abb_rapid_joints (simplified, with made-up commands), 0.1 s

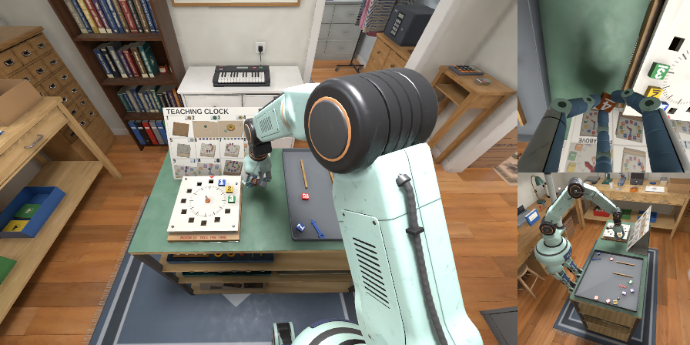R joints -22 35 94 -1 41 -48, 508 221 104, 7 6 -100, 32 94 8, 21, tips 0 -13 145, 19 10 146, -18 10 146. Torso joints 304. Base. Head 0 50. Camera 47 210 702, 64 0 -77, 0 -100 0
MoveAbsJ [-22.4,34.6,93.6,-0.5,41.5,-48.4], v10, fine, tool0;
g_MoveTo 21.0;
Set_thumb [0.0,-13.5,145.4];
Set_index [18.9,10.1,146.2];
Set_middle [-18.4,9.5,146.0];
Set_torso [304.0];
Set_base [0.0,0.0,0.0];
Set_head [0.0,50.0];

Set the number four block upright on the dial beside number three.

MoveAbsJ [-27.6,32.7,97.8,0.2,39.8,-52.3], v400, fine, tool0;
g_MoveTo 6.5;
Set_thumb [0.0,-8.5,143.4];
Set_index [8.1,4.6,141.6];
Set_middle [-7.9,5.0,141.3];
Set_head [0.1,50.0];
